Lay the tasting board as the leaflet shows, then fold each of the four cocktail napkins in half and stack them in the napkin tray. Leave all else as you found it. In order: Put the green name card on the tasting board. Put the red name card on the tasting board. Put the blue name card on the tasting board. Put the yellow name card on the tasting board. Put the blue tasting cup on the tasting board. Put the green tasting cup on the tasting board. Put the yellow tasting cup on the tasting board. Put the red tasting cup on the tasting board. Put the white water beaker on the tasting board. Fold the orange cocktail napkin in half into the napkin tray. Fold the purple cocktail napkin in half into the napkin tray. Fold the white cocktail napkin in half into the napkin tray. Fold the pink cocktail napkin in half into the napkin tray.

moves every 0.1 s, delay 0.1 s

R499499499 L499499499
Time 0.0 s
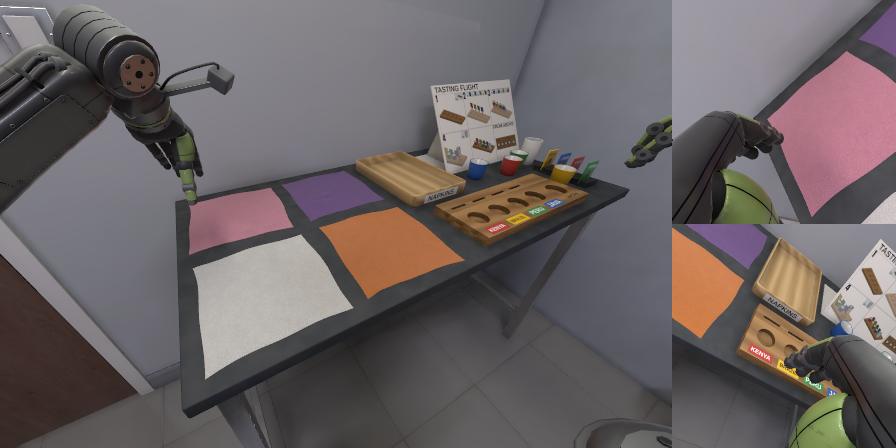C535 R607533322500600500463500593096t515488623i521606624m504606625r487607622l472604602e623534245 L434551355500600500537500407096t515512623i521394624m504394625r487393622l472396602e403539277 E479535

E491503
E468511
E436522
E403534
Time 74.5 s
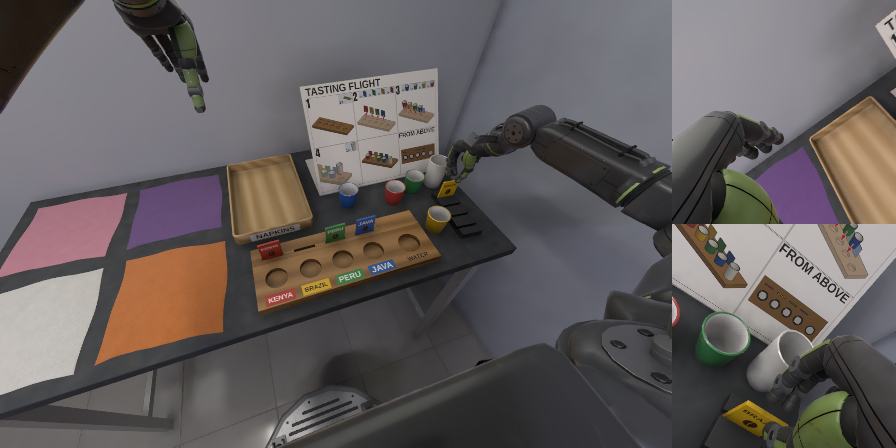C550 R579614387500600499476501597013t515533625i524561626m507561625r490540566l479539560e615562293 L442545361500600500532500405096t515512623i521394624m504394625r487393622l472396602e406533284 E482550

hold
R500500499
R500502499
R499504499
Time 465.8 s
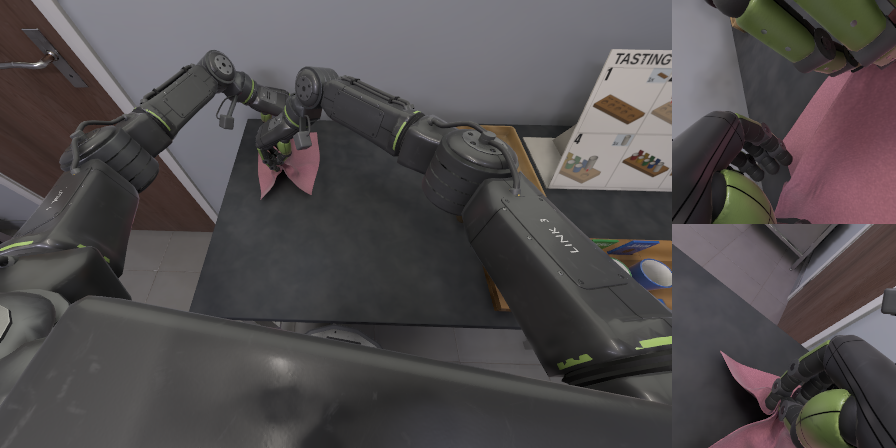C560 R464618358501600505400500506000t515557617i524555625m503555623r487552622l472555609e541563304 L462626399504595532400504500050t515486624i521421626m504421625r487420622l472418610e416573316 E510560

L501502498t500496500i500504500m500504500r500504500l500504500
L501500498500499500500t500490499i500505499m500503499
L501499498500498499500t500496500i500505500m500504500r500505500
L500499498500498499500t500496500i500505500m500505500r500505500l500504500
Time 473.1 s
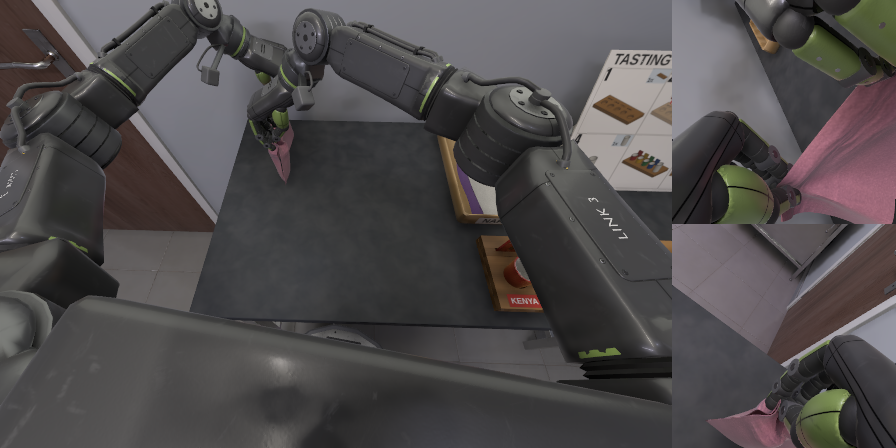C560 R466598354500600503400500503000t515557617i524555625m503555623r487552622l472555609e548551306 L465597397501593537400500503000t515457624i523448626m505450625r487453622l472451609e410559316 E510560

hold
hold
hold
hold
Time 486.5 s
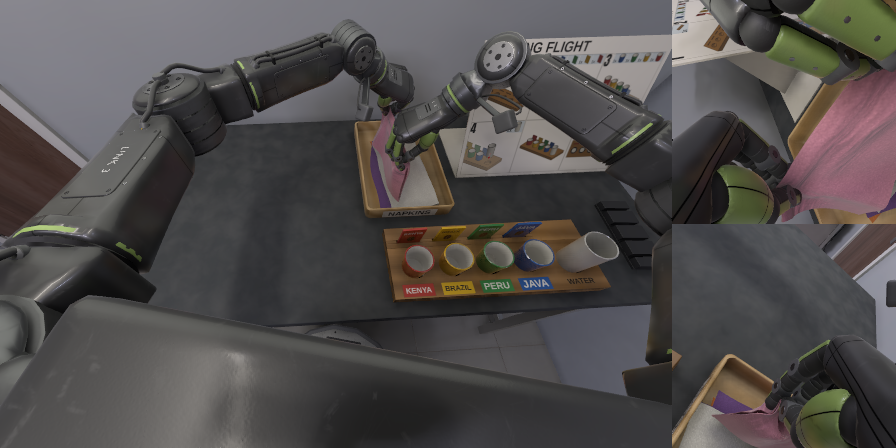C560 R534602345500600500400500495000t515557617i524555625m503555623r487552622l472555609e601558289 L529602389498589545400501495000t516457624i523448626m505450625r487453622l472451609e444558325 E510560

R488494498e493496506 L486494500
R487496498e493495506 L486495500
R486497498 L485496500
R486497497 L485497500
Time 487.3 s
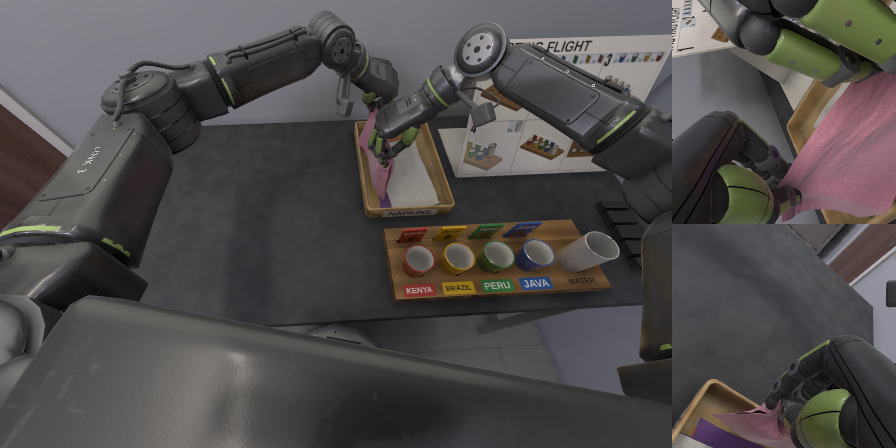C560 R525601345500600500400500495000t515557617i524555625m503555623r487552622l472555609e598556292 L521600388498589545400501495000t516457624i523448626m505450625r487453622l472451609e436558325 E510560

R505511498 L504511501
R506511499 L506510501
R507510499 L506509501
R507510498 L506509501
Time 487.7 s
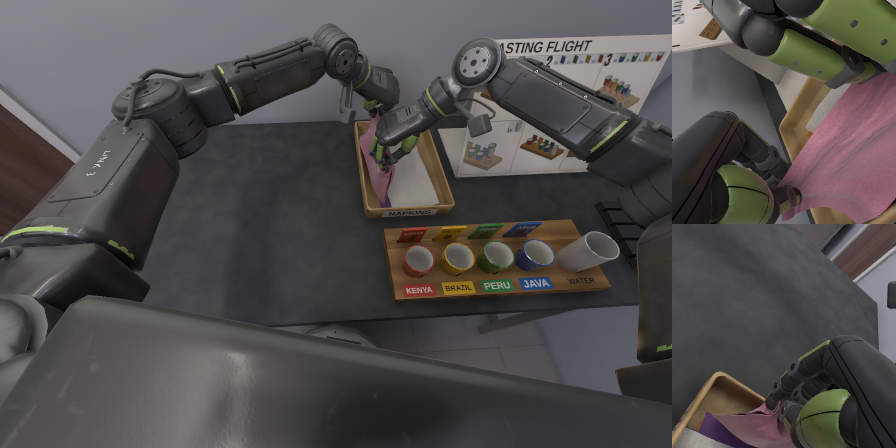C560 R527606345500600500400500495000t515557617i524555625m503555623r487552622l472555609e599559291 L524605389498589545400501495000t516457624i523448626m505450625r487453622l472451609e439560325 E510560

R507509498 L506508501
R508509499 L507508501
R508508499 L506507501
R507507499 L505506501
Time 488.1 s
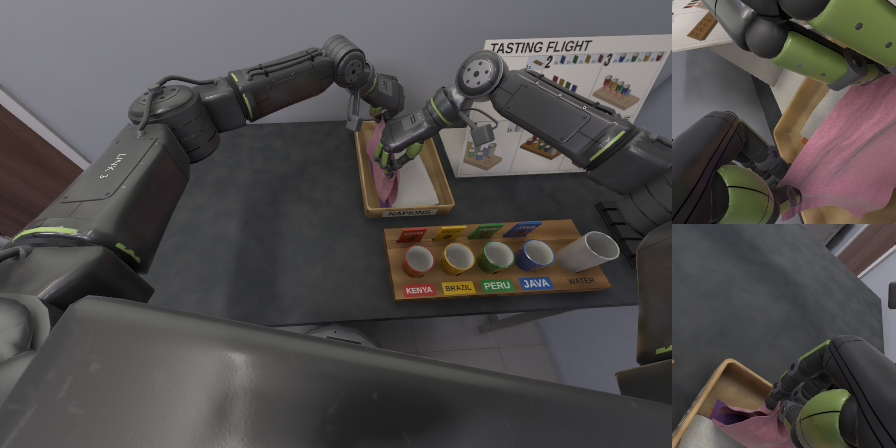C560 R531610345500600500400500495000t515557617i524555625m503555623r487552622l472555609e600561290 L527609389498589545400500495000t516457624i523448626m505450625r487453622l472451609e443562324 E510560

R505505499 L504504501
R503503498 L502503501
hold
R499500498
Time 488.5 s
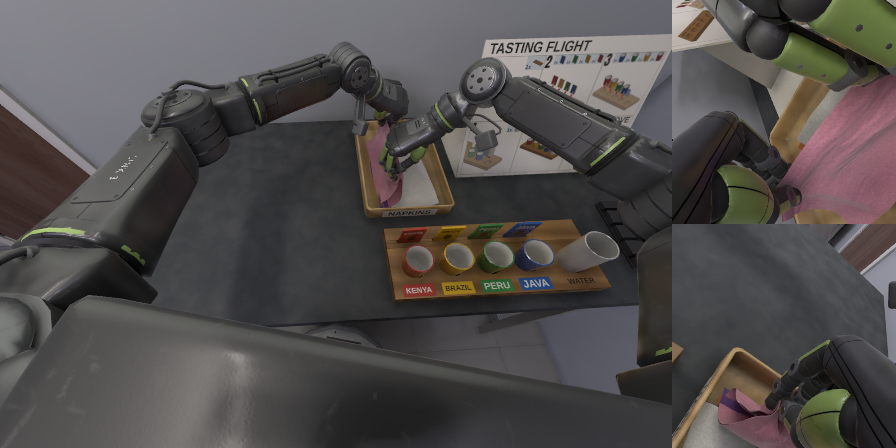C560 R533612345500600500400500495000t515557617i524555625m503555623r487552622l472555609e601562289 L530611389498589545400500495000t516457624i523448626m505450625r487453622l472451609e445563324 E510560

hold
hold
R501501499 L500500501
R504502499 L502501501
R507502498 L505502501
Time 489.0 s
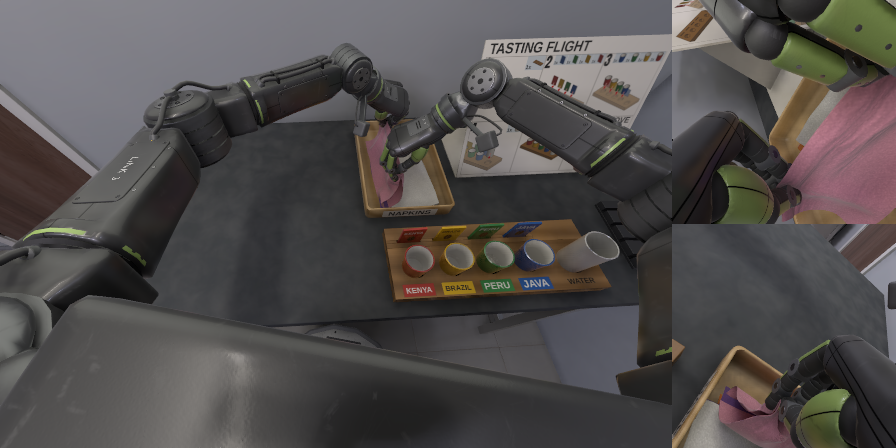C560 R534612346500600500400500495000t515557617i524555625m503555623r487552622l472555609e601562289 L530612389498589545400501495000t516457624i523448626m505450625r487453622l472451609e446564324 E510560

R509502498 L507503501
R510503498 L508504501
R510503498e503499498 L508504501e514499499
R509504498 L507504501
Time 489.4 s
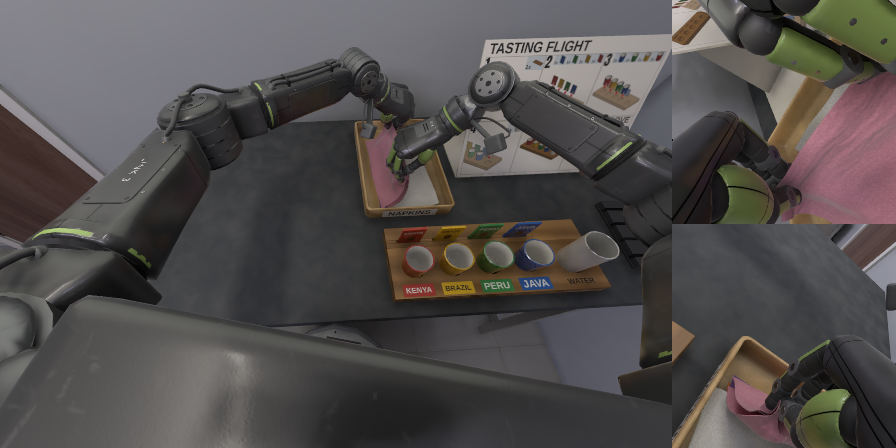C560 R538614346500600500400500495000t515557617i524555625m503555623r487552622l472555609e603563287 L535614389498589545400500495000t516457624i523448626m505450625r487453622l472451609e451564324 E510560

R509505499 L506504501
R508506499 L506506502
R507506499 L506506502
R507507498 L505506501
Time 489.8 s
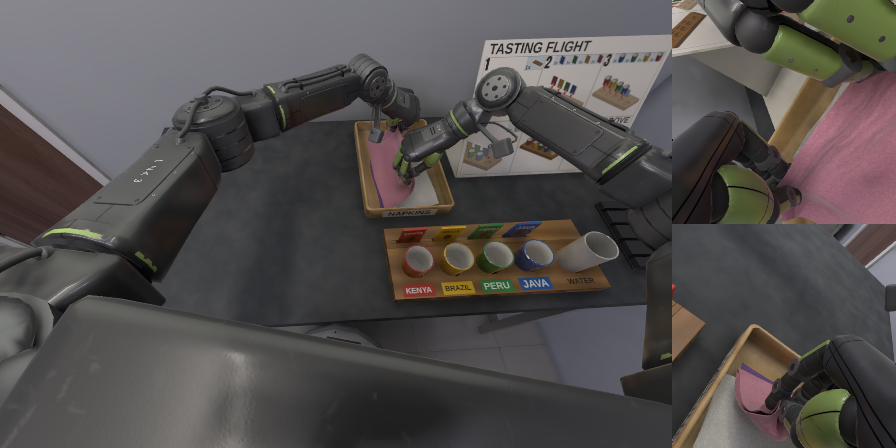C560 R542616346500600500400500495000t515557617i524555625m503555623r487552622l472555609e604564286 L538617389498589545400500495000t516457624i523448626m505450625r487453622l472451609e456565323 E510560

R507508498 L505507501
R506508498 L504507501
R506508499 L504507501
R506509499 L504507502
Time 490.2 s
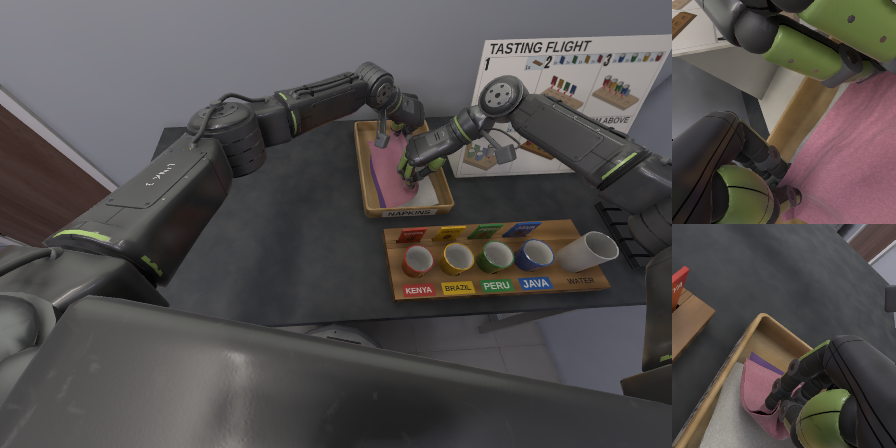C560 R545620346500600501400500495000t515557617i524555625m503555623r487552622l472555609e604565285 L542620389498589545400500495000t516457624i523448626m505450625r487453622l472451609e460567322 E510560

R505509498 L504507501
R504507498 L503506501
R504506498 L501505501
R503505498 L500503501
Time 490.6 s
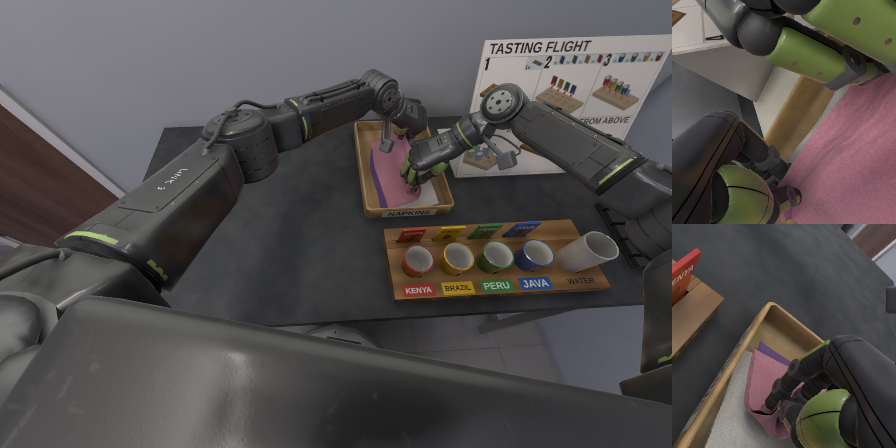C560 R547623346500600501400500495000t515557617i524555625m503555623r487552622l472555609e605567284 L544624390498589545400500495000t516457624i523448626m505450625r487453622l472451609e464568321 E510560

R501504498 L499502501
R500502498
hold
L497499501
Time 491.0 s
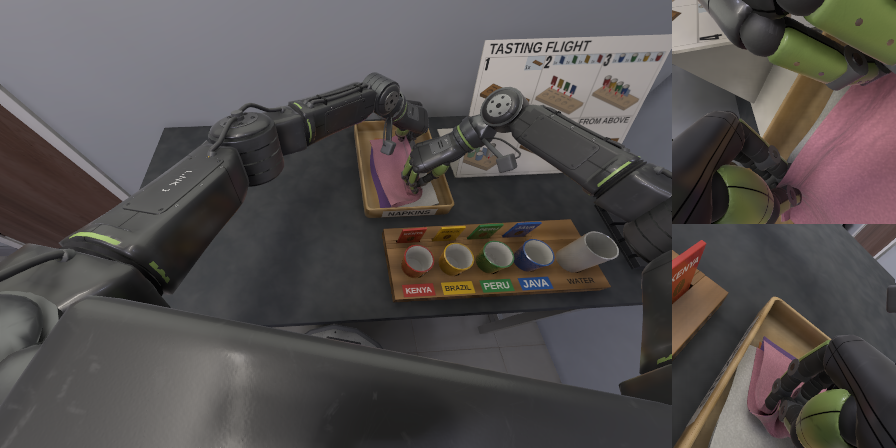C560 R548624346500600501400500495000t515557617i524555625m503555623r487552622l472555609e605568284 L545625390498589545400500495000t516457624i523448626m505450625r487453622l472451609e465569320 E510560

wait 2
Rt505517489 Lt505462478i496525488
Rt503508495i497487494m501496499r500503500l500503500 Lt503473485i497517492m499505496r500496500l499496501
Rt501488504i498498498m501503501r500508500l499508500 Lt501495496i498500498m499494499r500489500l499490501
Rt500474507i499508501m500509502r500511500l500510500 Lt500512500i499488500m499488500r500486501l500485501
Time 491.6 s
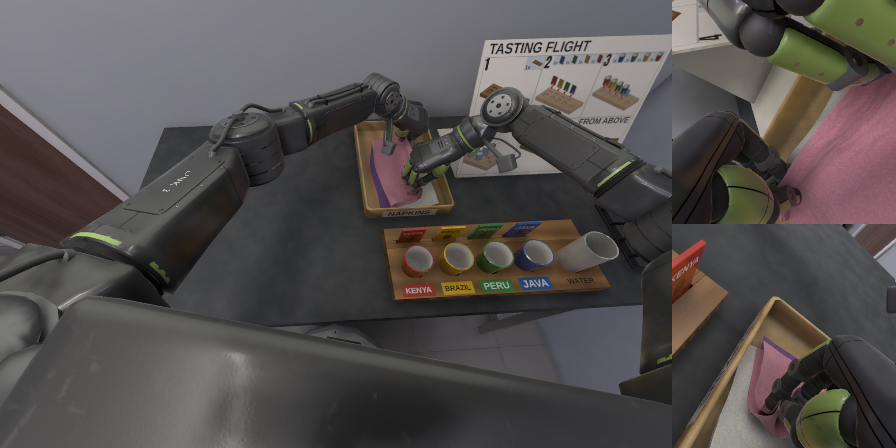C560 R548624346500600501400500495000t515557617i524555625m503555623r487554622l472556609e605568284 L545625390498589545400500495000t515457624i521447626m504450625r487451622l472449609e466569320 E510560

Rt500470508i498510501m500510503 Lt500516501i501489499m500485501r501491499l500486500
Rt500465509i498510501m501512503r500506500l501506500 Lt499518502i501489499m500488501r500491500l501492499
Rt501485503i497504500m502504501 Lt499508501i500496500m500495501l501496499
Rt500498500i499500500 Lt500501500
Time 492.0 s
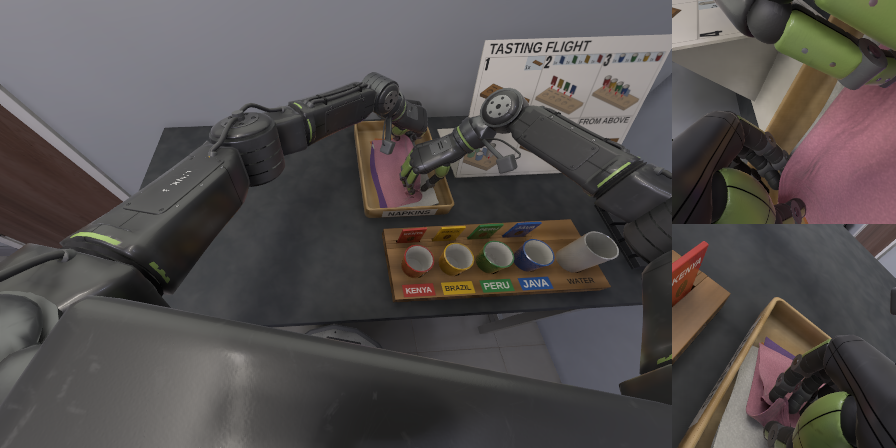C560 R548625346500600500400500495025t515526625i522566626m503566626r487564622l472566609e605568284 L545625390498589545400500495023t515472624i521434625m504435625r488437621l472434609e466569320 E510560

R499498500t500504500m500499500 Li500502500m500501500
Rt500504499
hold
hold
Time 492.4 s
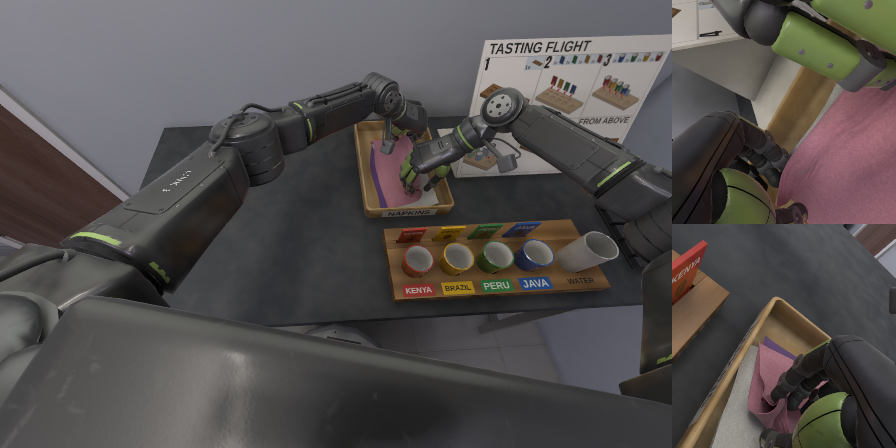C560 R548625346500600500400500495022t515529624i521565625m504565626r487565622l473567609e605568284 L545625390498589545400500495021t515471624i521435625m504435625r487435622l473433609e466569320 E510560

hold
hold
R497499499 L497498498
hold
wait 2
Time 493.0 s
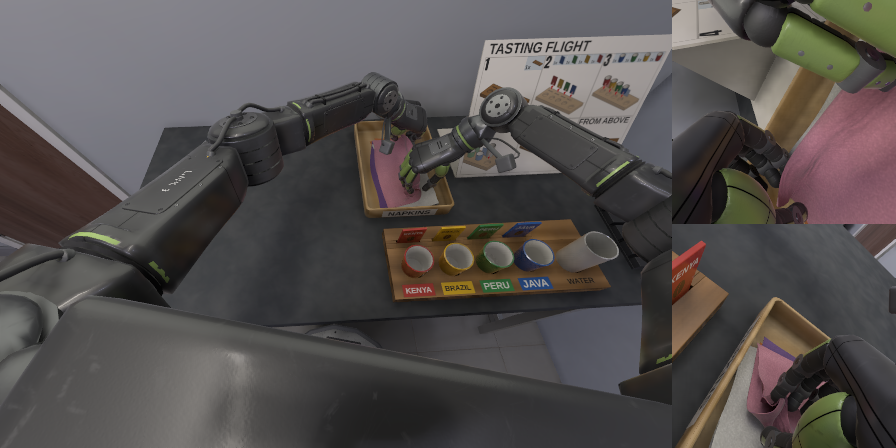C560 R547625346500600500400500495022t515529624i521565625m504565626r487565622l473567609e605568284 L544625390498589545400500495021t515471624i521435625m504435625r487435622l473433609e465569320 E510560

R501499499 L501498498
R504500498 L502498498
R506500497 L504497499
R507499497 L505497499
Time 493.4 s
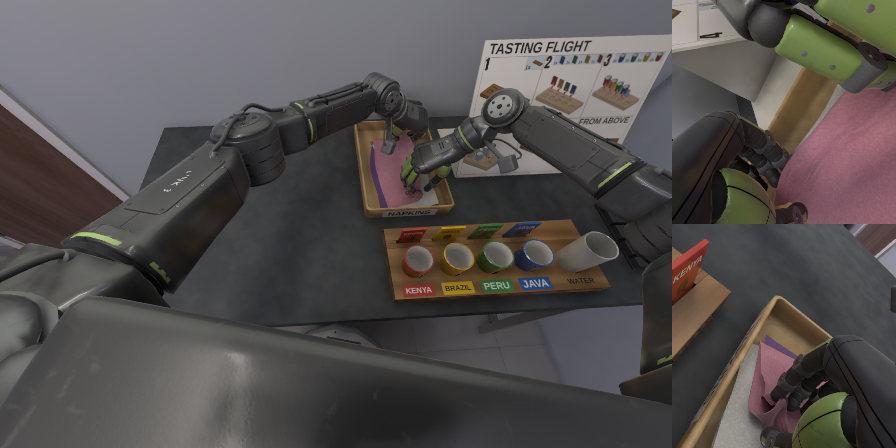C560 R549625346500600500400500495022t515529624i521565625m504565626r487565622l473567609e605568283 L546624390498589545400500495021t515471624i521435625m504435625r487435622l473433609e467569320 E510560

R507499497 L506496498
R507499497 L506495498
R507498497 L505495498
R507497497 L505495497
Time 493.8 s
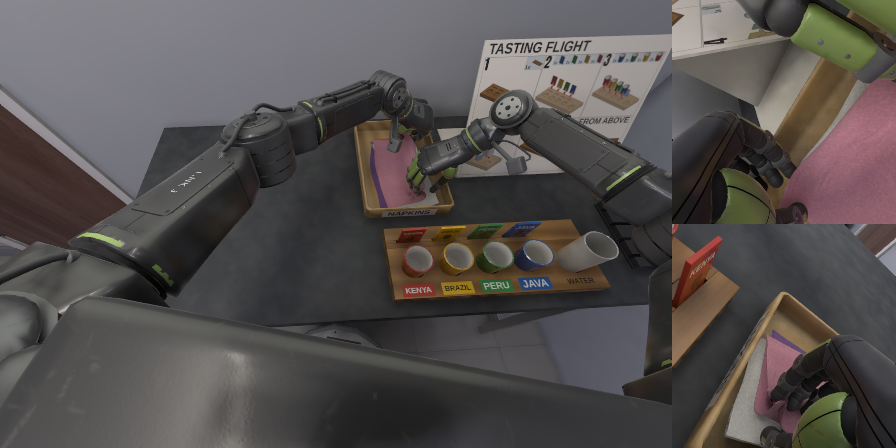C560 R553625345500600500400500495022t515529624i521565625m504565626r487565622l473567609e607568281 L549623390498589545400500495021t515471624i521435625m504435625r487435622l473433609e471568318 E510560

R505496497 L504494498
R503494498e501495501 L504493498
R501491499 L502492497
R500490499 L500492497
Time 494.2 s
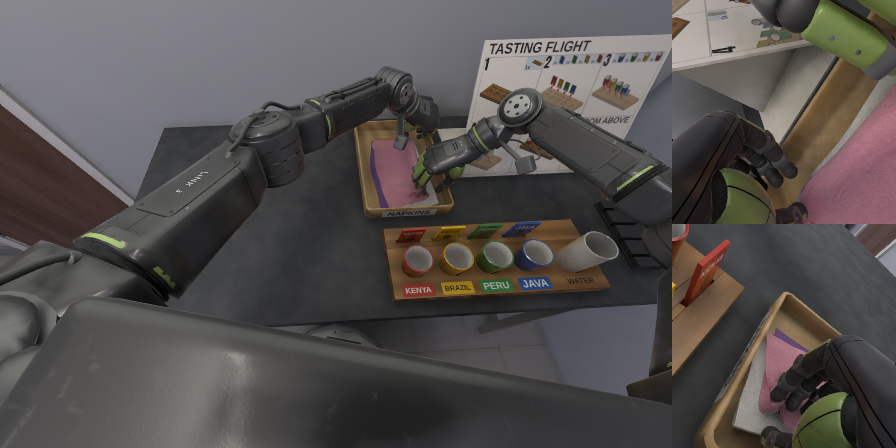C560 R555623344500600500400500495022t515529624i521565625m504565626r487565622l473567609e608566281 L551621390498589545400500495021t515471624i521435625m504435625r487435622l473433609e474566318 E510560

R500490499 L499492497
R500490499 L499491497
R500491499 L498491497
R499492499 L498493497
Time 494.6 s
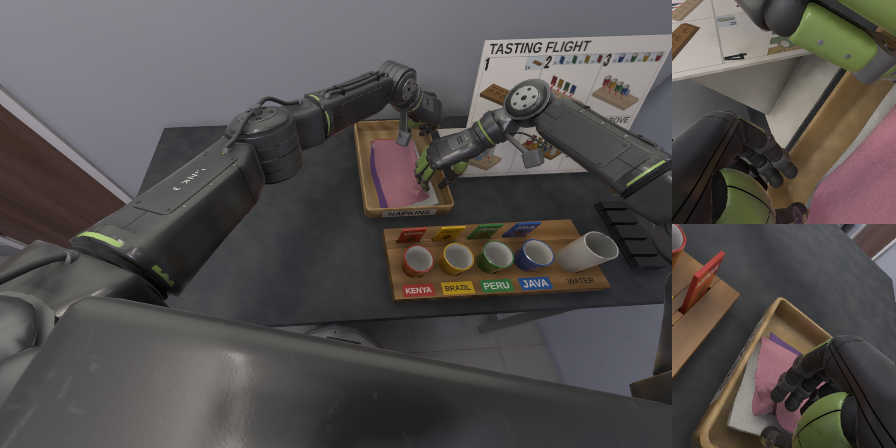C560 R555619344500600500400500495022t515529624i521565625m504565626r487565622l473567609e609564280 L551618390498589545400500495021t515471624i521435625m504435625r487435622l473433609e473565319 E510560

R499494499 L499494498
R499495499 L499495498
hold
hold
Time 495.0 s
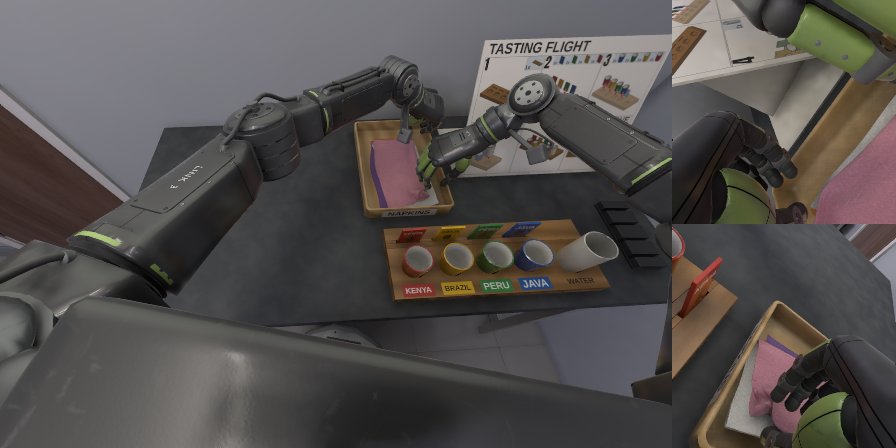C560 R555617344500600500400500495022t515529624i521565625m504565626r487565622l473567609e609564280 L552616390498589545400500495021t515471624i521435625m504435625r487435622l473433609e472564319 E510560

hold
R497499499 L496499498501500500500
R495500499500500501500 L494500498
R493500499501500502500 L492500499
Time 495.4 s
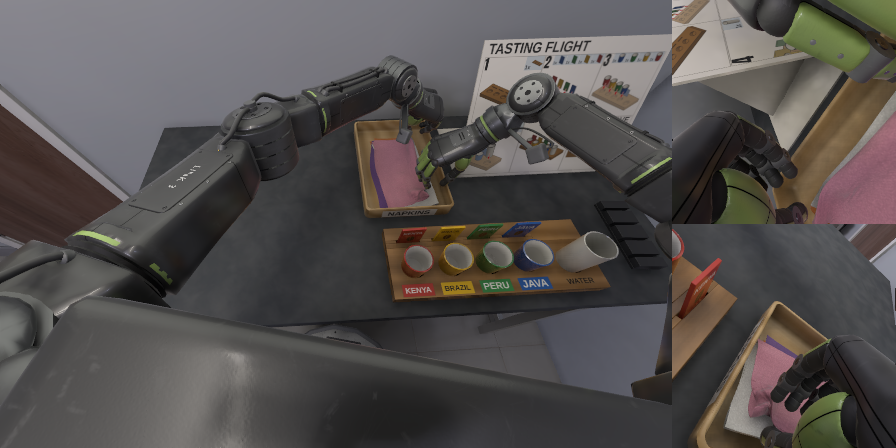C560 R555618344499600500400499495022t515529624i521565625m504565626r487565622l473567609e609564281 L551617390498589546400500495021t515471624i521435625m504435625r487435622l473433609e471565320 E510560

R492500500501500502500 L490500499
R492500500500500502500 L490500499501500500500
R492501499500500502500 L490501499
R492501499501500502500 L490501499
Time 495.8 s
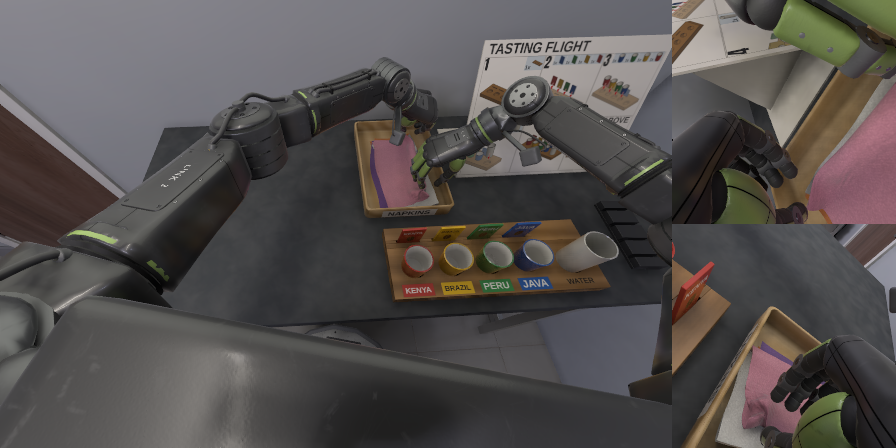C560 R552618344496600501400496495022t515529624i521565625m504565626r487565622l473567609e608566281 L547617390498588547400500495021t515471624i521435625m504435625r487435622l473433609e466565321 E510560

R492500499501500503500 L490500499
R492500499501500503500 L491500499501500500500
R491500499501500502500 L490500499e491499502
R491500499501500502500 L490500499e492498502
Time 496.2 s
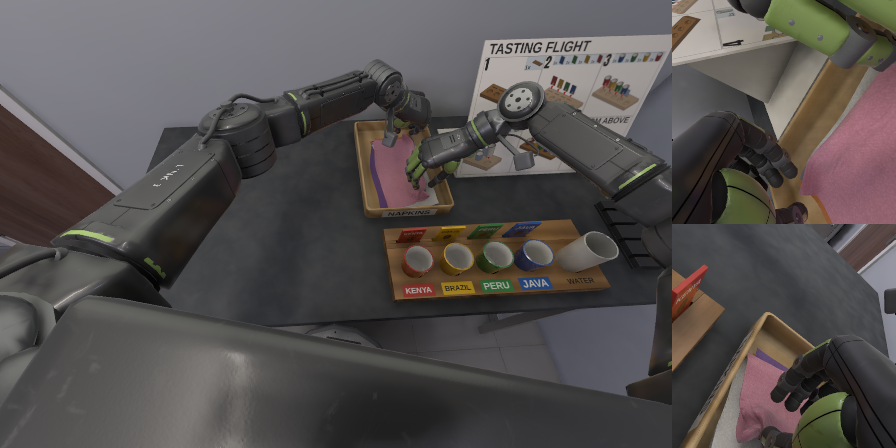C560 R548619344492600502400492495022t515529624i521565625m504565626r487565622l473567609e608567281 L543618390497588547400500495021t515471624i521435625m504435625r487435622l473433609e461566322 E510560

R492500500500500502500 L490500500501500500500
R492501500500500502500 L491501500
R492502499501500502500 L491501499
R495503499501500502500 L493502499
